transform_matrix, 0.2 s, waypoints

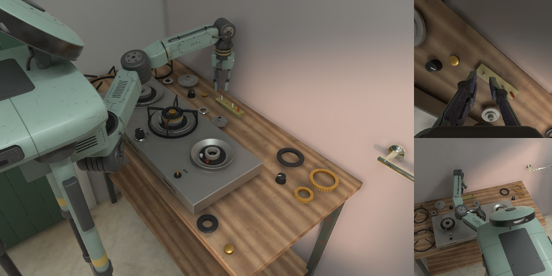R 835 178 85, -1 -1 -100, 62 -79 0, 26. Base. Camera 25 -737 840, 47 59 -65, 79 -62 1
matrix: 0.788 0.616 -0.010 0.835 0.616 -0.788 -0.007 0.178 -0.012 0.000 -1.000 0.085; gripper: 0.026
base: 0.000 0.000 0.000

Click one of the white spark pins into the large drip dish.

matrix: 0.792 0.611 -0.001 0.838 0.611 -0.792 0.005 0.178 0.003 -0.004 -1.000 0.073
